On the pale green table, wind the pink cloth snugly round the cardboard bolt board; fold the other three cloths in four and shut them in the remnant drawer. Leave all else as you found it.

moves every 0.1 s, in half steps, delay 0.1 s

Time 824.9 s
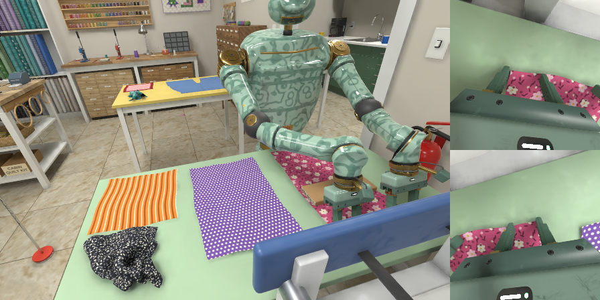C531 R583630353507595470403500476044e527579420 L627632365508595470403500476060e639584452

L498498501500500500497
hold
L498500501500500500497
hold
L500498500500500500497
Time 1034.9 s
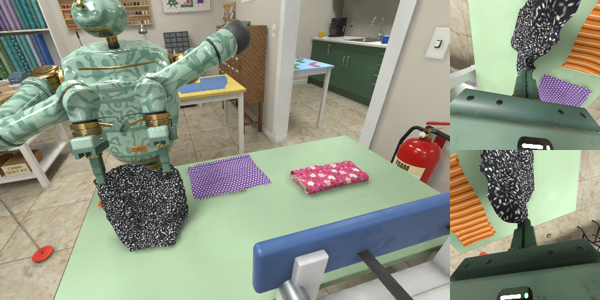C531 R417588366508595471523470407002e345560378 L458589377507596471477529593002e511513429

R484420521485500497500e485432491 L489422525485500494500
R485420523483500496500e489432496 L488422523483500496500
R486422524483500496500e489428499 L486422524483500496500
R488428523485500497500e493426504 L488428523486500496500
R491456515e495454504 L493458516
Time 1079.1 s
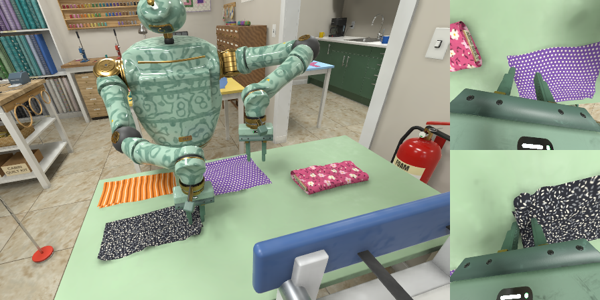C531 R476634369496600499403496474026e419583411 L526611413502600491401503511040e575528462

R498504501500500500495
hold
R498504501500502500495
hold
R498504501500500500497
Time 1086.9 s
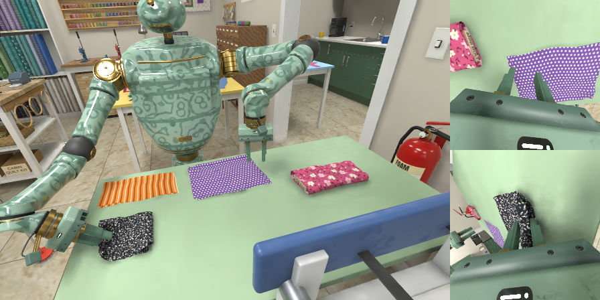C531 R416629350571568518434573481024e374591413 L526611413502600492401503511040e575528462

hold
hold
R500498500
hold
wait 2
R482484497500500503500
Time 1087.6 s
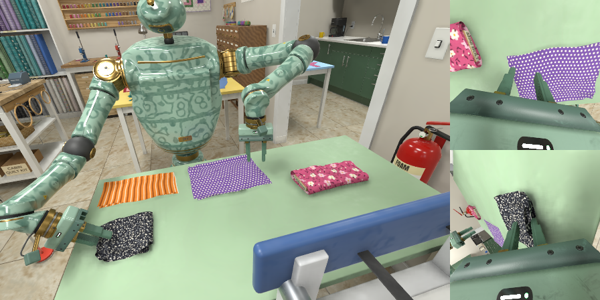C531 R416629350571568518434573481024e374591413 L526611413502600492401503511040e575528462

R465468492498500507500
R468464493496500511500
R480468498496500517500
R490470500495500522500
R497472503495500525500
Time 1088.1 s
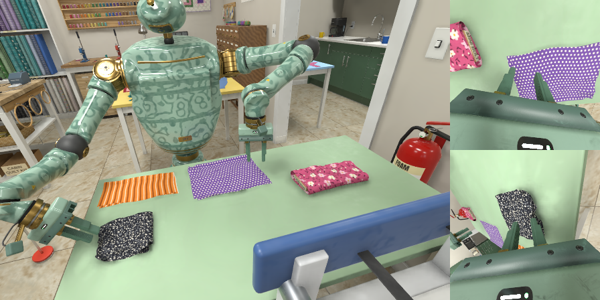C531 R410621349563576515427565479024e370588413 L526611413502600492401503511040e575528462

R501472504493500526500
R505472509493498526500
R512474511493498529500
R517476512493500526500
R512484508497500515500
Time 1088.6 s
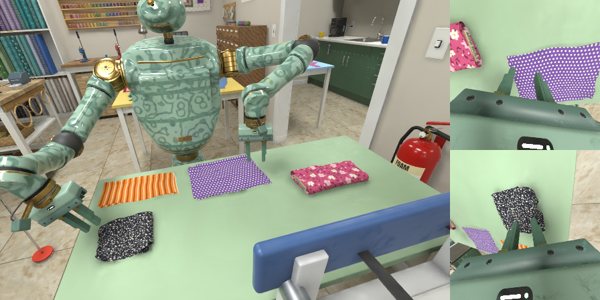C531 R411614351540591510413541475024e367586412 L526611413502600492401503511040e575528462

hold
hold
R501500502
R505498506498500501521
R521494535498502507500e492512512
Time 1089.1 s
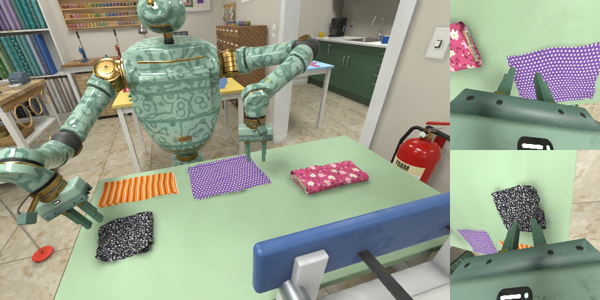C531 R412613352536593509411537474027e366584411 L526611413502600492401503511040e575528462

R535492564499502514500e481514518
R542494579498502517500e477508516
R546496584498502517500e479502509
R545496582497502515500e487496503
R544498581497502515500e495490497
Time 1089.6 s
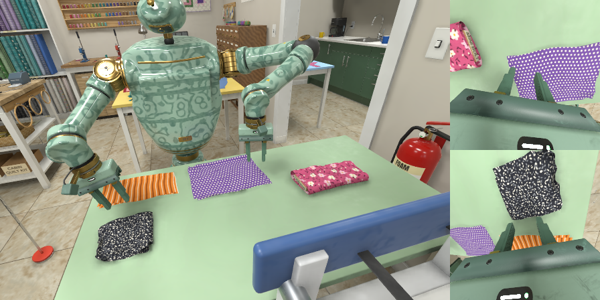C531 R423612370523597505406524476045e362587414 L526611413502600492401503511040e575528462

R544498581498502517500e502486490
R545500582498500517500
R544504581499500514500
R545508582497500513500
R545512582497500513500e537494479
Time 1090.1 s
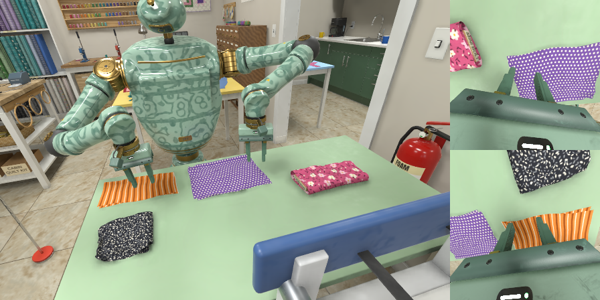C531 R434613392508600502403509476045e363583411 L526611413502600492401503511040e575528462

R544516581499500514500e547496479
R545520580499500514500e554486474
R541520575497500513500e555478473
R524512545e536486483
R507502515
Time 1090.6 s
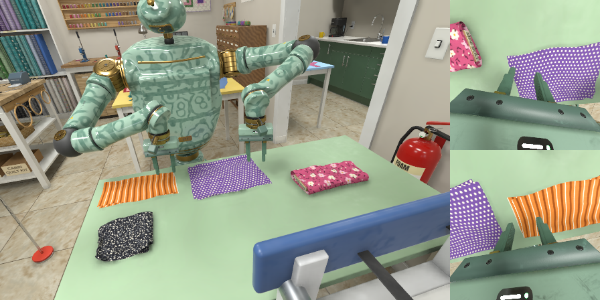C531 R445618413496600498403495476045e376579405 L526611413502600492401503511040e575528462

R500500503
hold
R501504502
R502524506
R503548513
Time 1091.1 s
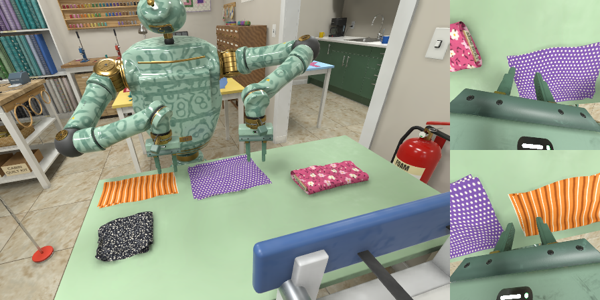C531 R446619414496600499403496476045e378579404 L526611413502600492401503511040e575528462

R501552514e500546531
R500544510e499540530
R500534503e498532523
R498528501e498524520
R498522501e499518514
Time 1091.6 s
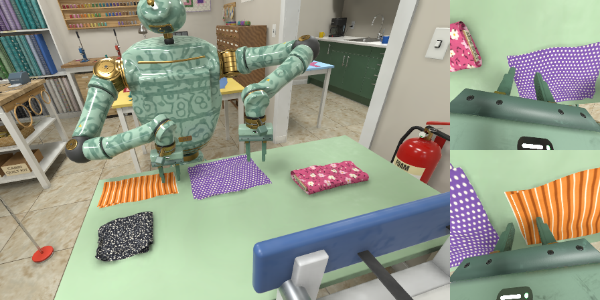C531 R446631416496600499403496477045e377590411 L526611413502600492401503511040e575528462

R500514500e500512510
R500506500e502506506
R500502500
hold
hold
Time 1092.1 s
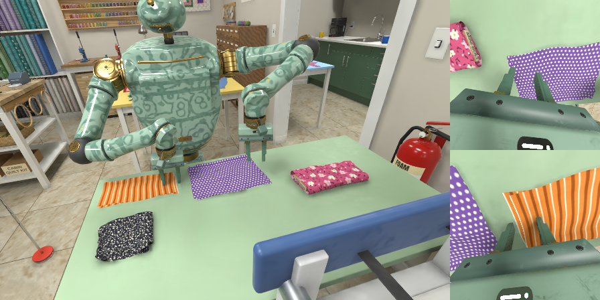C531 R446634416496600499403496476045e377593414 L526611413502600492401503511040e575528462

R500502500500500503495
hold
R500502500500500500495
hold
R500502500500500500495
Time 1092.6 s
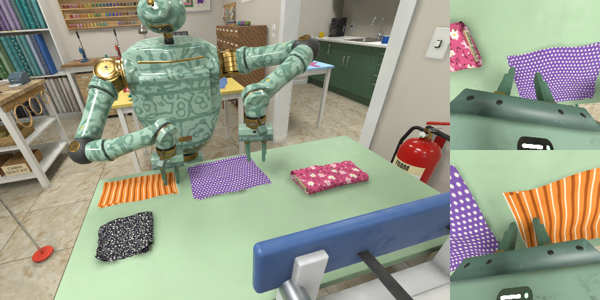C531 R446634416496600499403496476035e377592414 L526611413502600492401503511040e575528462

hold
R498500501500500500495
hold
R500500500500500500495
hold
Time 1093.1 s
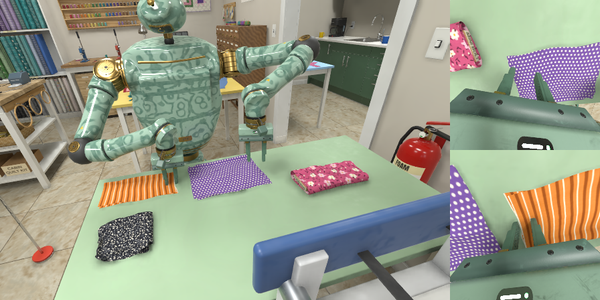C531 R446634416496600499403496476020e377593414 L526611413502600492401503511040e575528462

R500500500500500500495
hold
R498500501500500500495
hold
R500502500500500500497
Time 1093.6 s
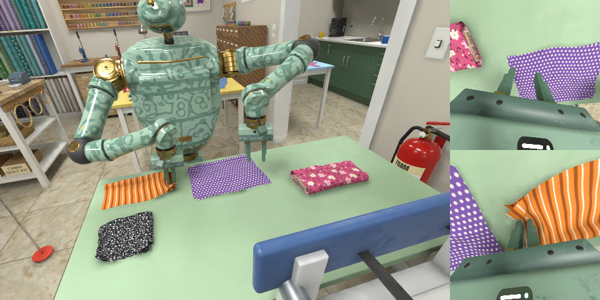C531 R446634416496600499403496476010e377592414 L526611413502600492401503511040e575528462

hold
R500502503500500500497
hold
hold
R500502500
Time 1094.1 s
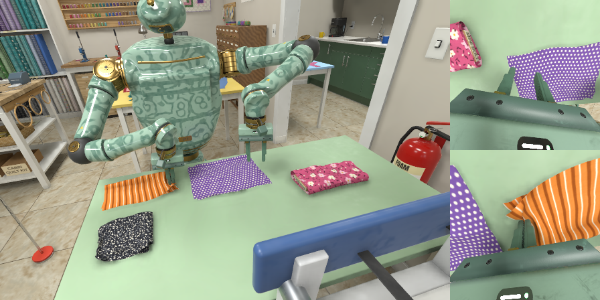C531 R446634416496600499403496476002e377592414 L526611413502600492401503511040e575528462

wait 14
R494484499500500497497
R490464498502500496500
R489456496502500496500
R490460498501500494500
R494476499
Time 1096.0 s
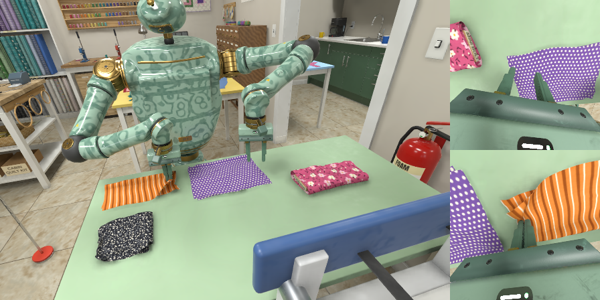C531 R445628416499600500403499476002e375588411 L526611413502600492401503511040e575528462

hold
hold
R500512500500500503500e505510506
R497524500499500508500e510516510
R497530500498500510500e514514507
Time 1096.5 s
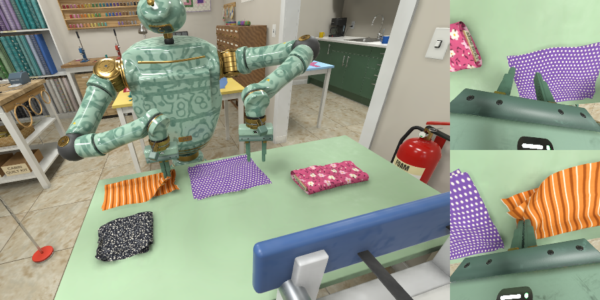C531 R444626415499600500403499476002e374587410 L526611413502600492401503511040e575528462

R499528498496500508500
R500516500
hold
hold
hold
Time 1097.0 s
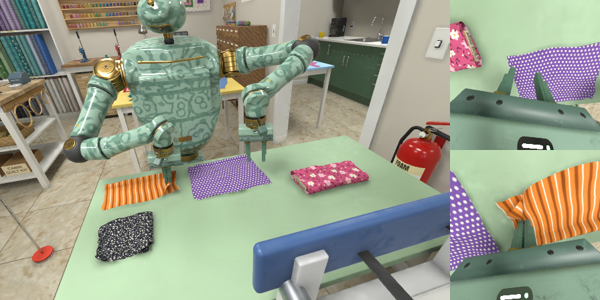C531 R444631415494600498403493476002e376589411 L526611413502600492401503511040e575528462

R503496500500500500540
R504492499502500499540
R506490501502500496540
R506492501502500496516
R504492499500500497500
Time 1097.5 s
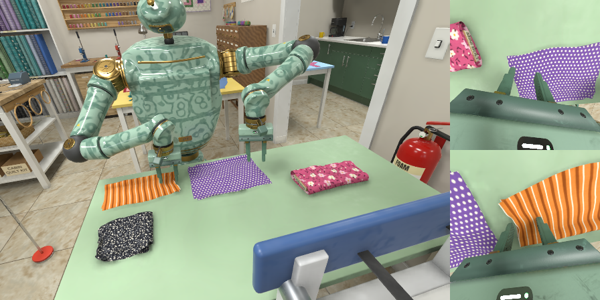C531 R445630415495600499403495476058e376589411 L526611413502600492401503511040e575528462

R504490499500500497500
hold
hold
hold
R501510502
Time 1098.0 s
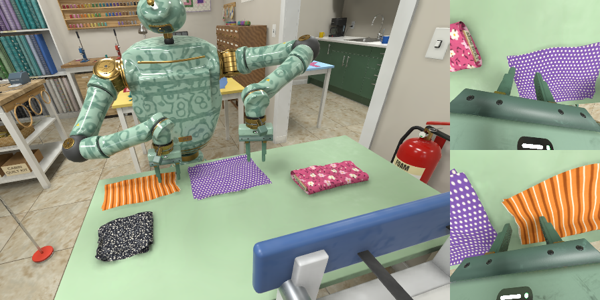C531 R445629415497600500403497476058e376588411 L526611413502600492401503511040e575528462

R501522504
R501522504
R501518504
R498514501e499516514
R496510501
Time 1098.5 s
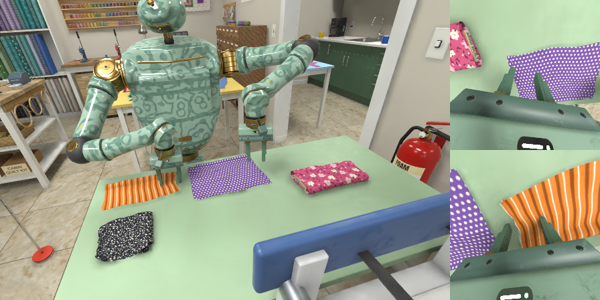C531 R446633416497600500403497476058e376592413 L526611413502600492401503511040e575528462

R492504499
R487504497
R483504496
R481504495
R482504497
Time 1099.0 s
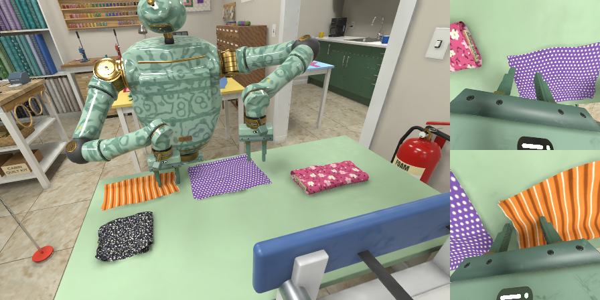C531 R444634415498600500403498476059e374593415 L526611413502600492401503511040e575528462

R483504498
R487504497
hold
hold
hold
R497504500498500504495
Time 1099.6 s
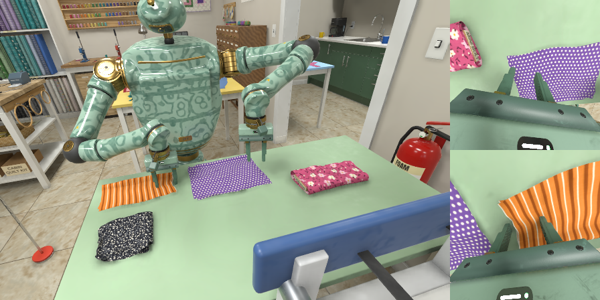C531 R442634414498600500403498476059e371593416 L526611413502600492401503511040e575528462

hold
R497504500500500503495
hold
R497504500500500503495
hold
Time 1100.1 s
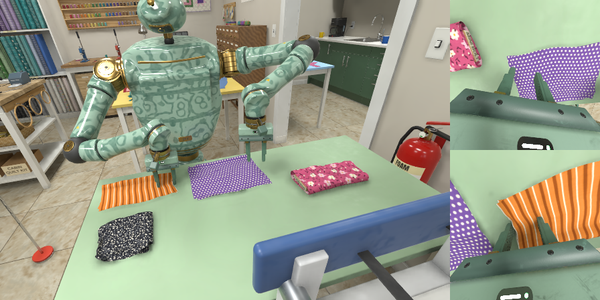C531 R442634415498600499403497476049e372592415 L526611413502600492401503511040e575528462

R497504500500500503497
hold
hold
hold
R497504500500500503495
hold
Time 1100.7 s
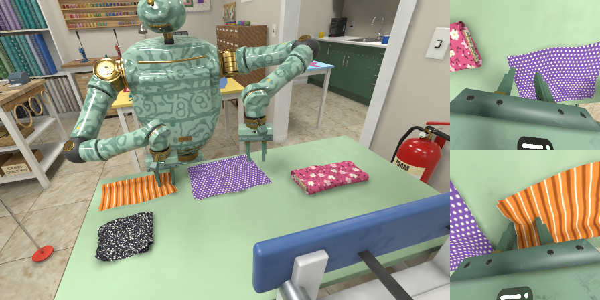C531 R442634415497600499403497476041e372592415 L526611413502600492401503511040e575528462

R497504500500500503495
hold
R497504500500500503496
hold
hold
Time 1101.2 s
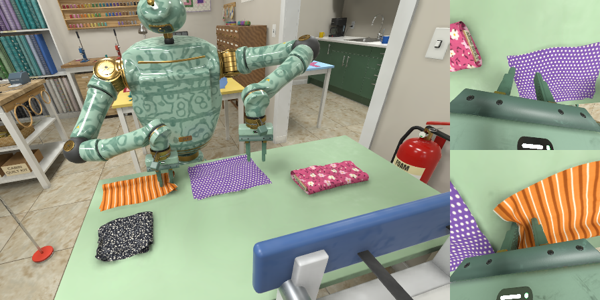C531 R442634414496600499403496476028e372592415 L526611413502600492401503511040e575528462

hold
hold
R497504500500500503495
R497504500498500504500
R497504500498502504495
hold
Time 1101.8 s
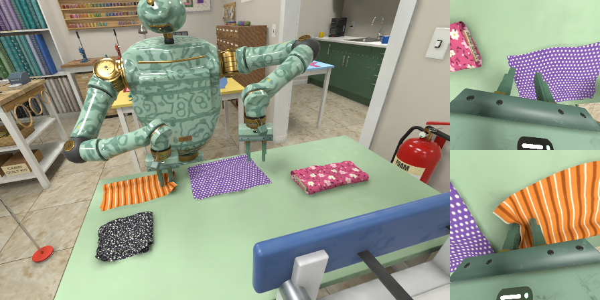C531 R442634414495600498403495476019e373592414 L526611413502600492401503511040e575528462

R497504500500500503495
hold
R498504501500500503495
hold
R498504501500500500497
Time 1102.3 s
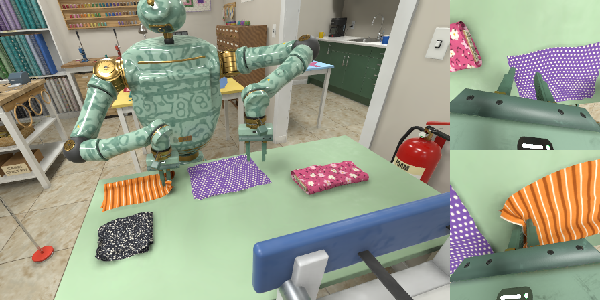C531 R442634414493600498403493476009e374591413 L526611413502600492401503511040e575528462

hold
R497504500500500500497
hold
hold
hold
R494482499502500496500
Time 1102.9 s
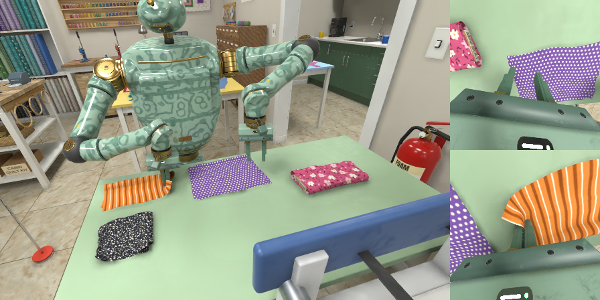C531 R442634414494600498403493476002e374591413 L526611413502600492401503511040e575528462

R490462498502500493500e479484494
R487454497502500490500
R483456498504500489500
R479458497504500486500
R474460493503500485500
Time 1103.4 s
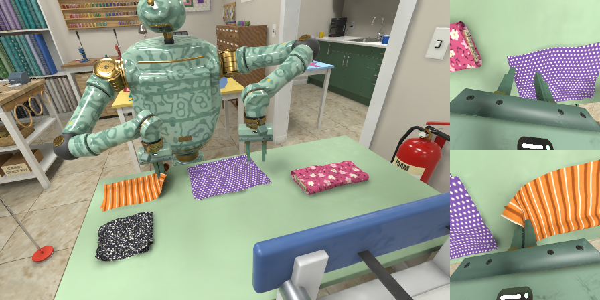C531 R438624414502600501403502476002e368587412 L526611413502600492401503511040e575528462

R467466491504500486500
R464472491504500486500e446496526
R462478492504500483500
R461482491503498482500
R460484489503498482500
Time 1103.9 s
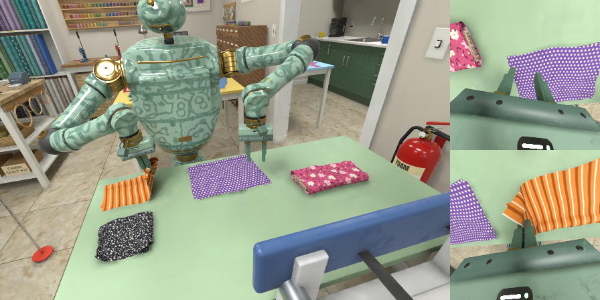C531 R429616411518598504405518476002e353584418 L526611413502600492401503511040e575528462

R457488489505498481500
R457494489505498481500e443496557
R458500490505500481500
R460506492505500481500
R458510490503500479500
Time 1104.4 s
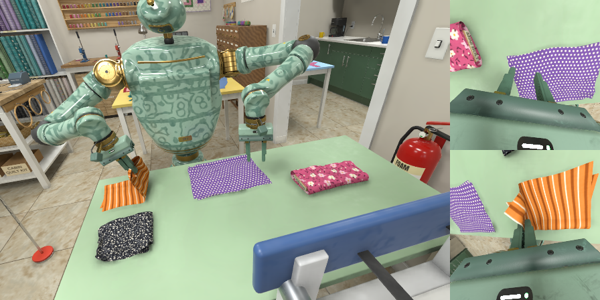C531 R417614408536593509410537477002e336582433 L526611413502600492401503511040e575528462

R460514489505500478500
R461518491505498478500e472496554
R464522491503498479500
R465524492503498479500
R468528493503498479500
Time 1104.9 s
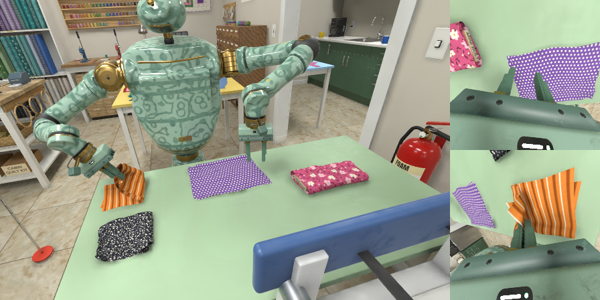C531 R407619405554583513420556478002e327580448 L526611413502600492401503511040e575528462

R471532493503498479500
R475534495505500478500
R479534497505500481500
R489522499503500487500
R496506501
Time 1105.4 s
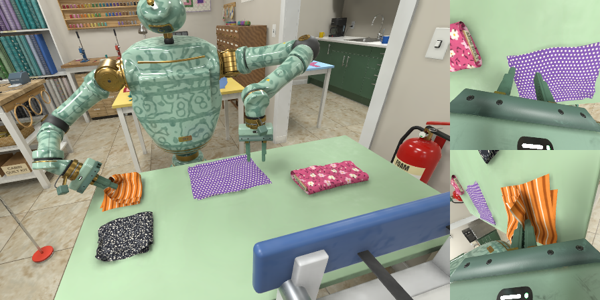C531 R400627403570570517433572480002e327585457 L526611413502600492401503511040e575528462

hold
hold
hold
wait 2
R494506499502502496500
R486512499505502493500
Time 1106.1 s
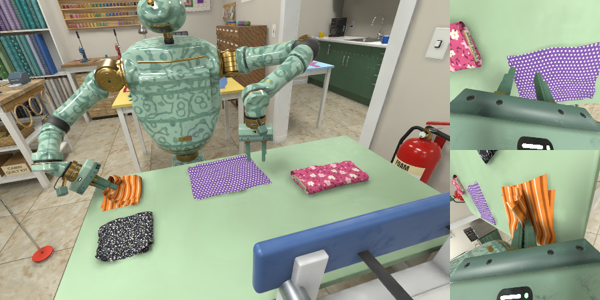C531 R399628403570569517434572480002e327585458 L526611413502600492401503511040e575528462

hold
R497502500
hold
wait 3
R500496500500500500524
R498494501
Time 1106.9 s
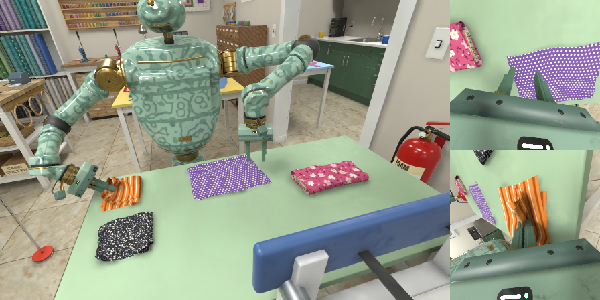C531 R398629403572567518435574482002e327586459 L526611413502600492401503511040e575528462

R498494501
hold
R500498500
hold
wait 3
R478482495498500501500e491488502
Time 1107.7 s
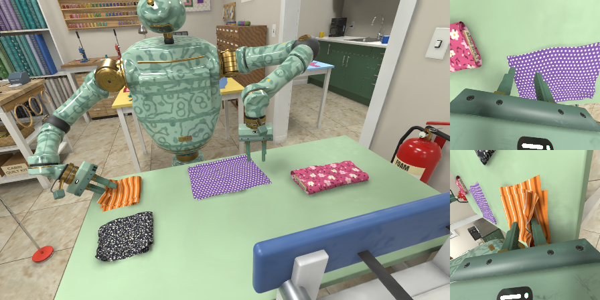C531 R397628403572567518435574482026e327585458 L526611413502600492401503511040e575528462

R458468490498500504500e482470500
R460464492499500506500e479464497
R475464495499500508500
R489468496497500518500
R496468495493500526500
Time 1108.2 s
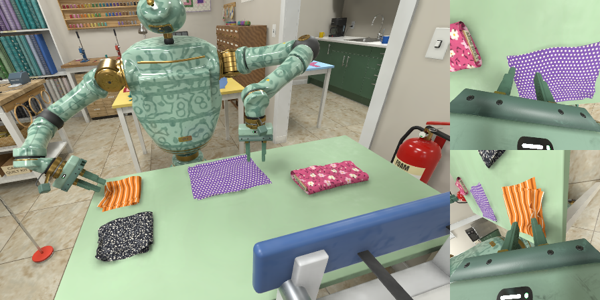C531 R390621401569570517432571482026e323578458 L526611413502600492401503511040e575528462

R502468496491500530500
R510468497494502531500
R522468498494502531500
R527470498493502529500
R518482500496500517500
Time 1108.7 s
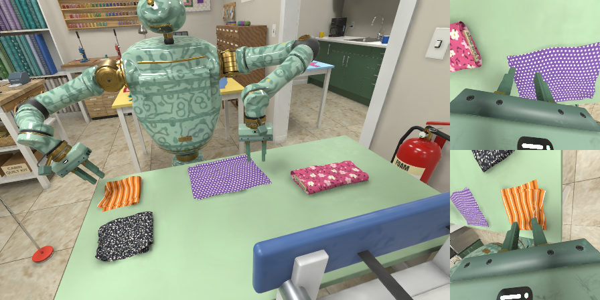C531 R392613400547588512415548479026e319565449 L526611413502600492401503511040e575528462

R506494501499500506500
hold
hold
R518514509497500513494
R532528517493500526500
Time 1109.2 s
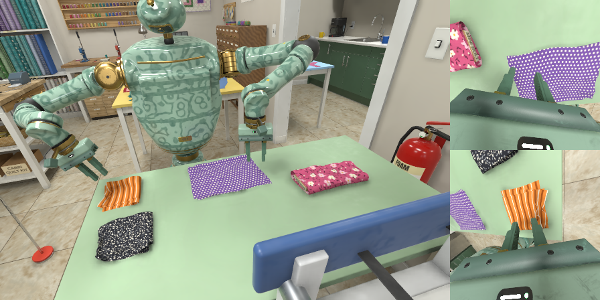C531 R394610400539592510411540478026e321564445 L526611413502600492401503511040e575528462

R536534515491500530500
R530538514491500530500
R524544514493500529500
R519548510493500529500
R515550509492500528500
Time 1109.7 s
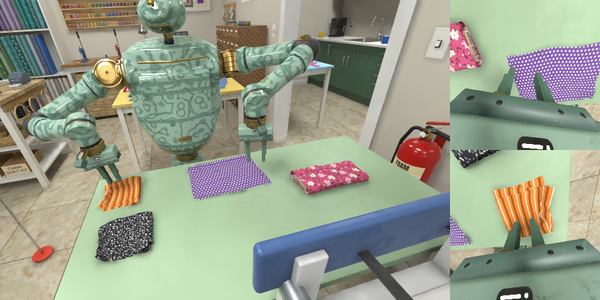C531 R402621404513599503404513476020e331577435 L526611413502600492401503511040e575528462

R511552507494500524500
R504542505497500513500e527534501
R500528503
R500514503
hold
